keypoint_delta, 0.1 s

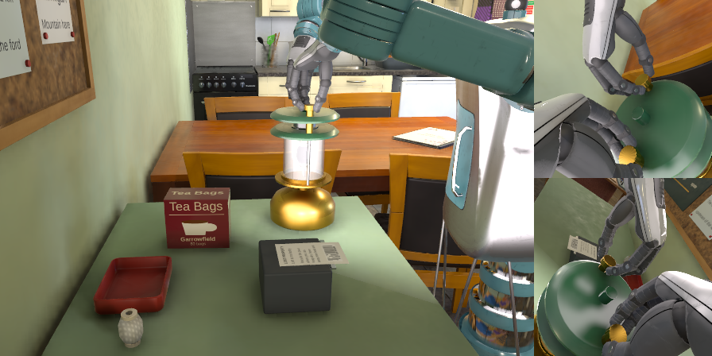R 80 156 1054, 1 100 0, -48 0 -88, 17, tips 15 31 124, 24 63 125, 6 64 125. L 92 157 936, 0 100 -1, 72 0 -69, 17, tips 14 -32 124, 24 -63 125, 6 -64 125. Base. Camera 441, 0 32 95, 100 0 0

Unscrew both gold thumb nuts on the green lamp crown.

R500500499481500491517500511t501515496i499493498m500494498 L499500501496500520507500481t503485496i499506498m500506498 B500500500
